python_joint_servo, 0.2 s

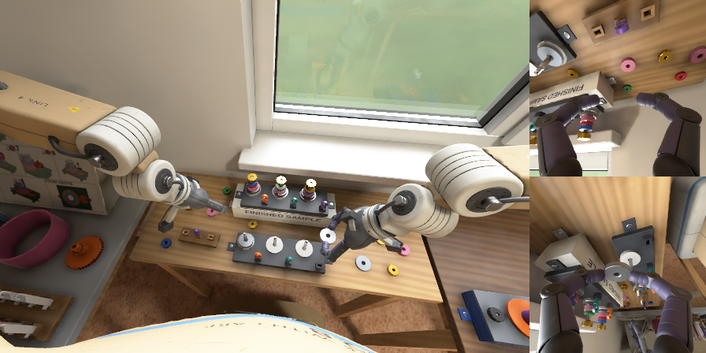R joints 91 34 -109 127 -51 -21 15, 317 -115 84, 15 38 -91, -93 35 -1, 32, tips 0 -25 131, 0 23 131. L joints 98 33 -113 131 -65 -32 74, 367 189 100, 38 -14 -91, 33 94 0, 48, tips 0 33 130, 0 -32 131. Torso joints 462. Base. Camera 99 9 584, 61 8 -79, 12 -99 0
right.servo_j([1.584, 0.602, -1.906, 2.225, -0.888, -0.364, 0.264])
right.gripper.move(0.032)
right.move_thumb(0.000, -0.025, 0.131)
right.move_index(0.000, 0.023, 0.131)
left.servo_j([1.704, 0.577, -1.965, 2.290, -1.143, -0.564, 1.296])
left.gripper.move(0.048)
left.move_thumb(0.000, 0.033, 0.130)
left.move_index(0.000, -0.032, 0.131)
torso.move(0.462)
base.move(0.000, 0.000, 0.000)

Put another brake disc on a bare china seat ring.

right.servo_j([1.601, 0.400, -1.864, 2.167, -0.937, -0.351, 0.399])
right.gripper.move(0.017)
right.move_thumb(0.000, -0.005, 0.119)
right.move_index(0.000, -0.006, 0.113)
left.servo_j([1.739, 0.633, -1.982, 2.287, -1.179, -0.546, 1.409])
